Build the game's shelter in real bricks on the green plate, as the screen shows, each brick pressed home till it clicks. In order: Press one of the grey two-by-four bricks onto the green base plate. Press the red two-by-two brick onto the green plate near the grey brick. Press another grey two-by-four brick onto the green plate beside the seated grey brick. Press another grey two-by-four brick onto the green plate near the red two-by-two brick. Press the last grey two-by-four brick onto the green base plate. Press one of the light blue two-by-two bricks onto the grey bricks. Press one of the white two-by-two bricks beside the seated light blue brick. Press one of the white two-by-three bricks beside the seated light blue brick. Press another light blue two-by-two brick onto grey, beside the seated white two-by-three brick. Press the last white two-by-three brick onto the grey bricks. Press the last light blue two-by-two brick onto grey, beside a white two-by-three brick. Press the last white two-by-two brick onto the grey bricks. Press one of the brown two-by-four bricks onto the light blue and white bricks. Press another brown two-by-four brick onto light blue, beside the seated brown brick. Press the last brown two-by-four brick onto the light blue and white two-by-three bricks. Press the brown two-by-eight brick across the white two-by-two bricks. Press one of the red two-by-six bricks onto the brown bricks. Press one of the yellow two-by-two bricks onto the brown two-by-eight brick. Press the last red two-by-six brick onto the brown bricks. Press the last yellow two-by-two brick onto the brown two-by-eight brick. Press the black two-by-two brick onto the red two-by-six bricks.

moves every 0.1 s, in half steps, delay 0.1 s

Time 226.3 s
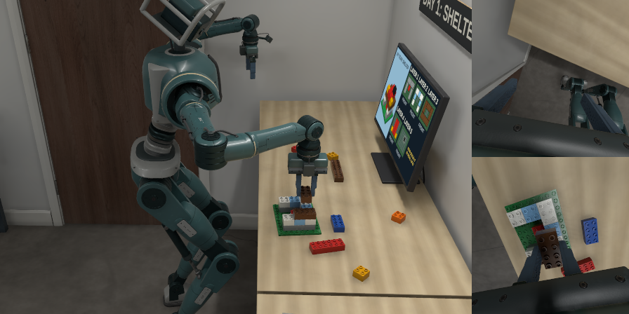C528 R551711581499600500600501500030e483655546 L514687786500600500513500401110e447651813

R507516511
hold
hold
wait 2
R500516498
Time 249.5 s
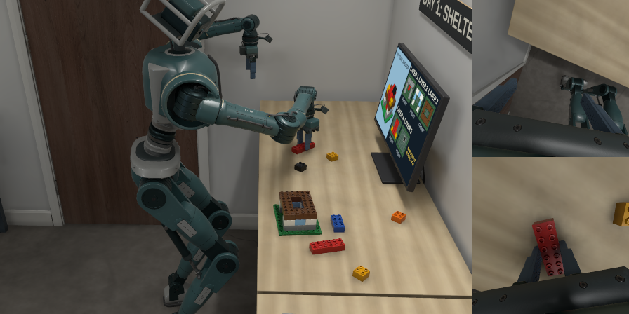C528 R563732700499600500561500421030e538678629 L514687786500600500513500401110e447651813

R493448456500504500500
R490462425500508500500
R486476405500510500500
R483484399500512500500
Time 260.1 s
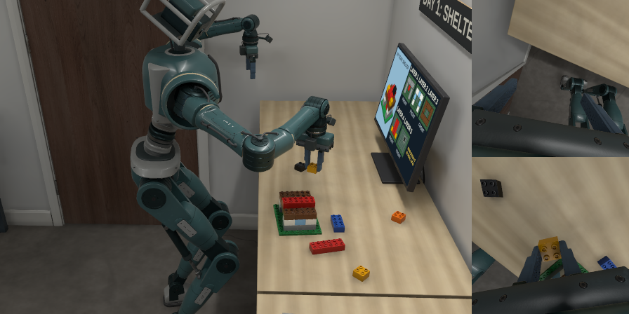C528 R559712617500600500589500454030e510665560 L514687786500600500513500401110e447651813

R458482408500474502500
R458482408500474500500
R456482408500474500500
R456484408498474500500
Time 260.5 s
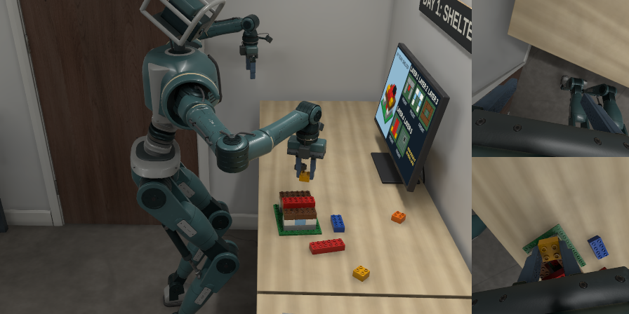C528 R550708597500600500596500473030e491658549 L514687786500600500513500401110e447651813

R458486408498472500500
R458490410500472502500
R461494414500474502500
R464502423500474500500
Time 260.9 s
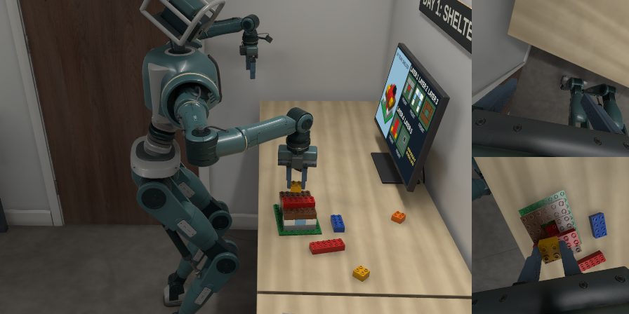C528 R542706580500600500599500490030e477652545 L514687786500600500513500401110e447651813

R474514446498478500500
R487520469498484500500
R495514487500490500500
hold
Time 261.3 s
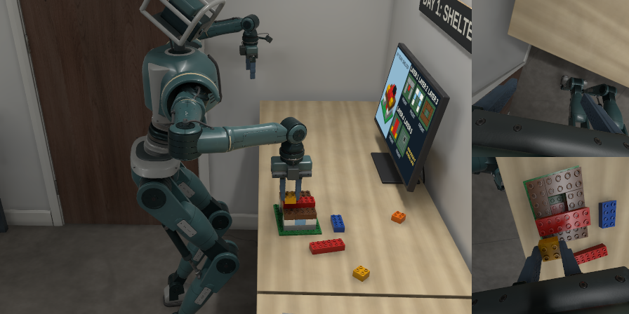C528 R537709569500600500600500505030e466647544 L514687786500600500513500401110e447651813

hold
hold
R502518502
R502534502
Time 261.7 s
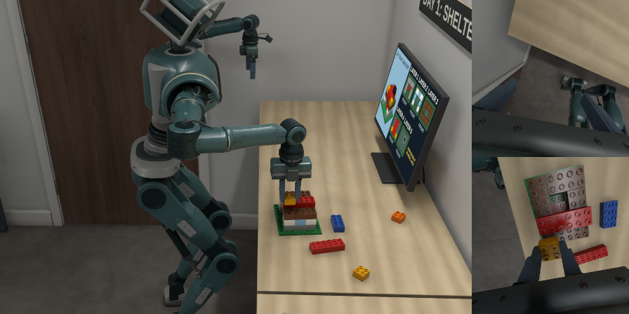C528 R537709569500600500600500505030e466647544 L514687786500600500513500401110e447651813

R502532502
R500522504
R500516502
R500514500
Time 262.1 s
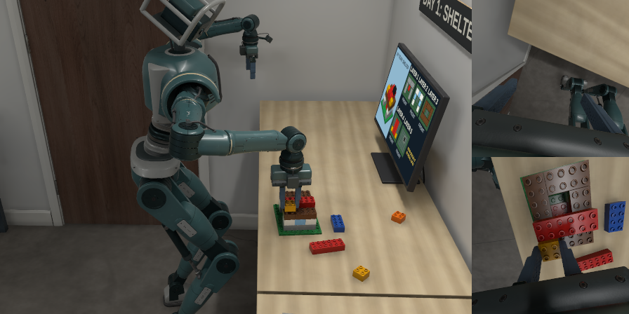C528 R537716570500600500600500505030e467647544 L514687786500600500513500401110e447651813

R500516500
R500518500
R500526500
R500532500
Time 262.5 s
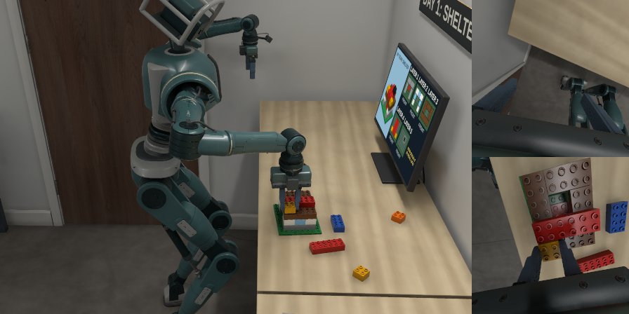C528 R537717570500600500600500505031e468647544 L514687787500600500513500401110e447651813

hold
hold
hold
hold
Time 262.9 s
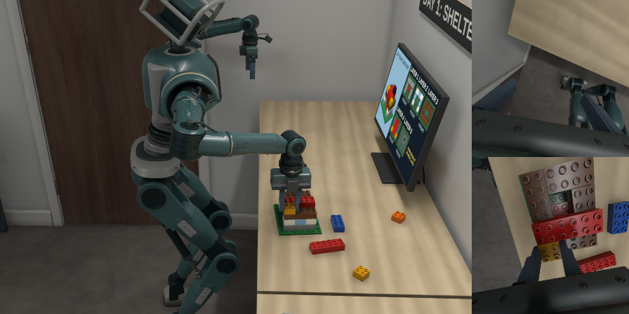C528 R537718570500600500600500505030e468648544 L514687787500600500513500401110e447651813

R500514500
R500508500
R500504500
R502502500500500500510
R502500500500500500508
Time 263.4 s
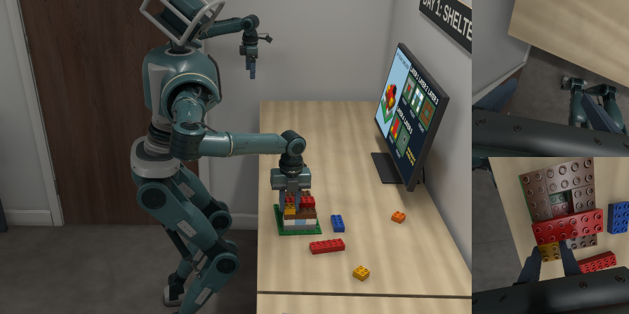C528 R537718570500600500600500505030e468648544 L514687786500600500513500401110e447651813

hold
hold
R498496500
R500472498e492502499
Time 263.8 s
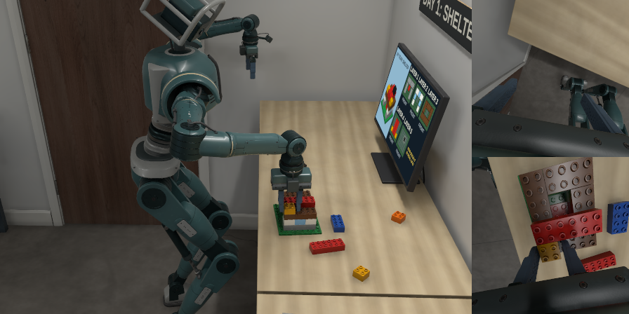C528 R537718570500600500600500505038e468648544 L514687786500600500513500401110e447651813

R505450493e492504499
R527452473
R549470450500496500540
R564490437500494500540
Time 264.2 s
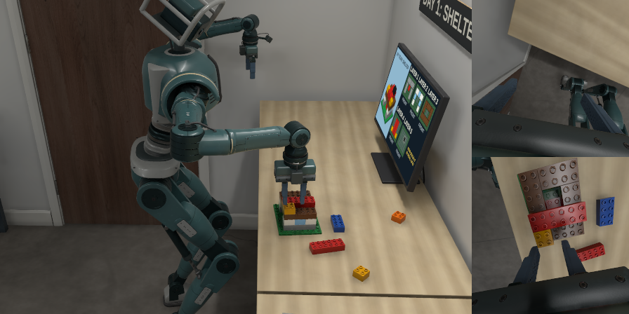C528 R543709564500600500600500506039e470649544 L514687786500600500513500401110e447651813

R569504432500492500540
R567520434500492500540
R562536437498492500540
R549552450498492500540
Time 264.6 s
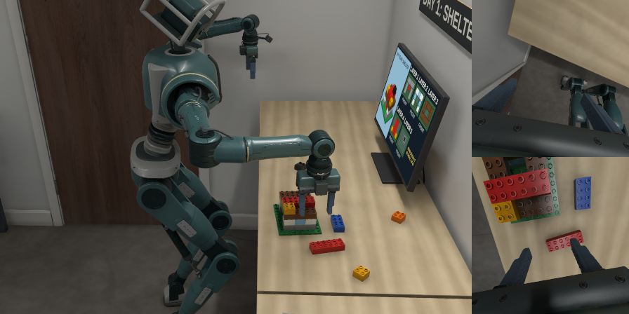C528 R557713550499600501599500512076e482655546 L514687786500600500513500401110e447651813

R534562464498492500500
R520554480498492498500
R507540491500494498500
R502522498
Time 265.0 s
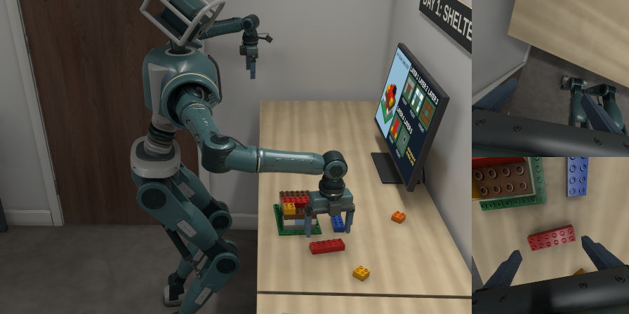C528 R562724545500600500598500517107e487658548 L514687786500600500513500401110e447651813

hold
hold
hold
R502516502500498500500
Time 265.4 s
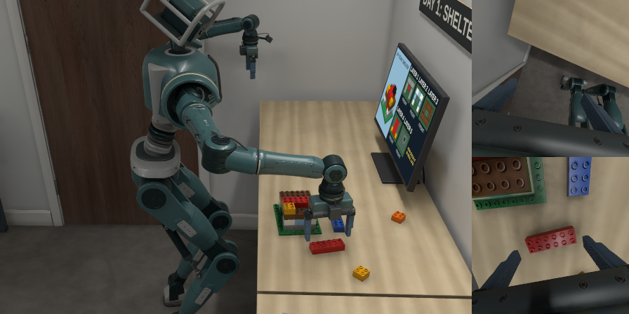C528 R562725545500600500598500518107e487659548 L514687786500600500513500401110e447651813

R502532504500496500500
R502538502500496500500
R500534500
R500524500
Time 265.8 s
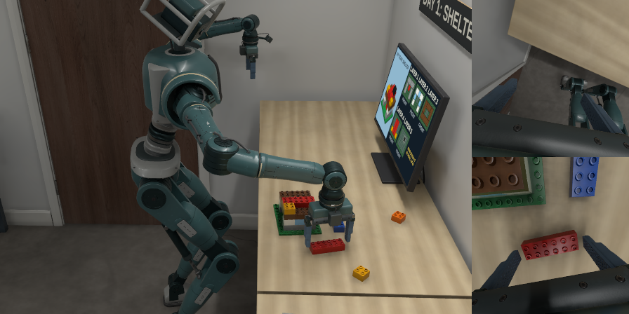C528 R562732546500600500598500520107e489660548 L514687786500600500513500401110e447651813

R500512500
R500504500
hold
R500500500500500500460
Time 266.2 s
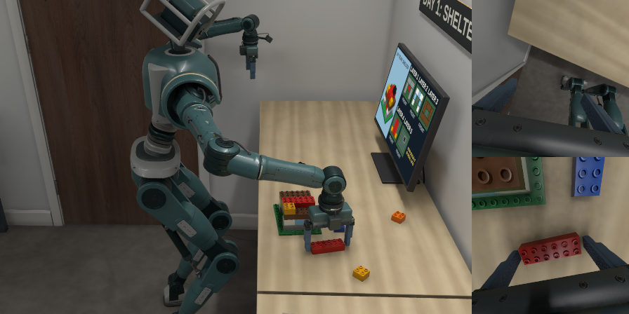C528 R562733546500600500598500520107e489661548 L514687786500600500513500401110e447651813

R500500500500500500460
R500500500500500500460
R500500500500500500460
R500500500500500500490
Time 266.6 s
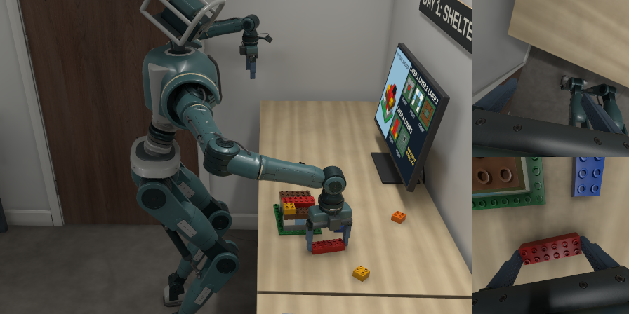C528 R562733546500600500598500520094e489661548 L514687786500600500513500401110e447651813

R500500500500500500490
R500496500500500500490
R500472502
R498444504
R493422513500502500500
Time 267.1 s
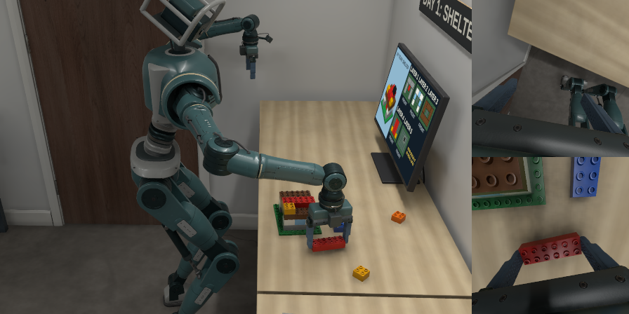C528 R562729546500600500598500520094e489660548 L514687786500600500513500401110e447651813

R489412525500504500500
R481418544500506500500
R474430561500508502500
R466452576500508502500
